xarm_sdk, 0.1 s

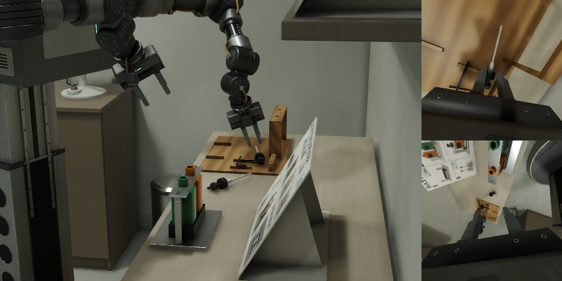R 408 -1 351, 1 59 -80, -64 -62 -46, 48. L 325 567 76, 14 32 -94, 73 60 31, 24. Camera 1508 -1240 733, -58 76 -29, 80 60 -1
right.set_servo_cartesian([408.5, -0.6, 350.9, -150.1, 21.9, -33.8])
right.set_gripper_position(372)
left.set_servo_cartesian([324.6, 566.9, 75.6, 161.6, -8.5, 132.2])
left.set_gripper_position(182)

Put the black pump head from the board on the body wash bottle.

right.set_servo_cartesian([408.7, -0.7, 350.8, -150.1, 21.9, -33.8])
left.set_servo_cartesian([326.6, 567.9, 72.5, 163.2, -8.6, 131.9])
